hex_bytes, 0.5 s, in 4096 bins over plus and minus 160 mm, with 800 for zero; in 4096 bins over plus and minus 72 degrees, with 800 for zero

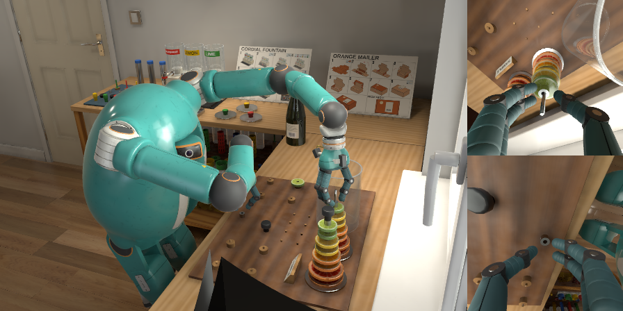R -20 822 1296, -3 98 17, -99 -6 12, 22, tips 0 -20 145, 12 19 146, -12 19 146. L 241 691 1102, 3 98 -17, 89 5 46, 26, tips 0 22 146, 12 -20 147, -12 -21 147. Base. Camera 880, -3 44 90, 100 6 0

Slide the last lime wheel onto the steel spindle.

800800800800800800D3F800800800800800800800800800B736AC6BE80080080089F80087F800800782800800787800800800800
